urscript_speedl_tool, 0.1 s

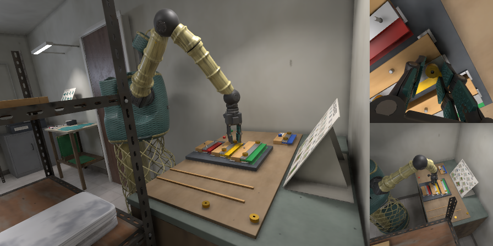R 239 321 1020, 0 100 0, 100 0 5, 32. Camera 404, -2 19 98, 99 12 0

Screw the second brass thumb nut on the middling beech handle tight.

speedl(in_tool([0.005, 0.004, 0.005, 0.00, 0.00, 0.29]), a=5)
rq_move(255)
